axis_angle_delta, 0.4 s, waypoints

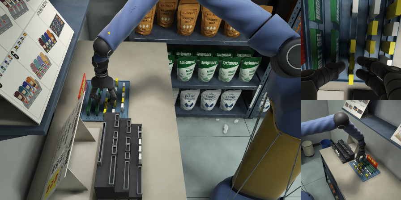R 100 -1002 76, 0 0 -100, -34 94 0, 22, tips 0 -23 176, 15 22 178, -15 22 178. Base. Camera 947 -506 1037, -69 -20 -70, -32 95 5

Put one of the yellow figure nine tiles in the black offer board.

position: 0.1 0.2 -2.0; gripper: 2.2; thumb: 0.0 0.0 0.0; index: 0.0 -0.1 0.0; middle: 0.0 0.0 0.0
base: 0.0 0.0 0.0
